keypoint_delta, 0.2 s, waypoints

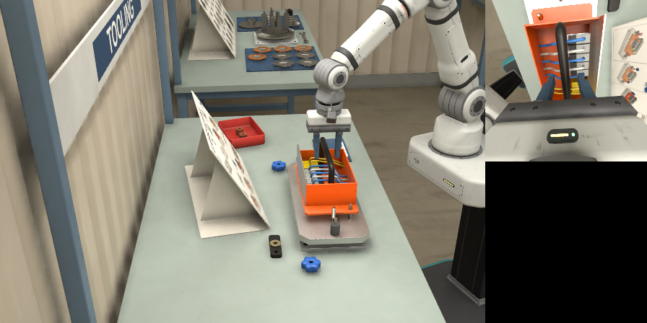R 207 720 1386, -1 100 -1, -100 -1 -2, 44. Camera 905, -1 47 88, 100 3 0

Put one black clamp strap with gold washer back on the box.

R500499499505500502496501502
